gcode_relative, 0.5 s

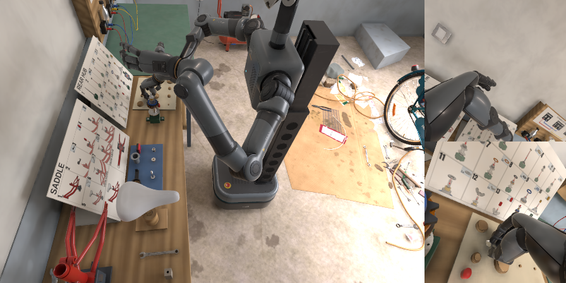R 622 -135 833, 0 -1 -100, 94 -33 0, 9, tips 16 32 124, 24 57 125, 6 58 125, -13 41 60. L 549 169 1321, 39 -91 -16, -92 -38 -8, 96, tips 17 13 122, 29 -106 123, 6 -107 125, -18 -107 121. Base. Camera 404 876 1754, -9 -60 -79, -100 6 7

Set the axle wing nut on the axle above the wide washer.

T1 G91 G1 X-8.9 Y37.1 Z79.9 A0.1 B0.5 C11.6 S0.0
T1 M100 (index) 0.1 -1.0 -0.8
T1 M100 (ring) 0.0 1.0 -0.5
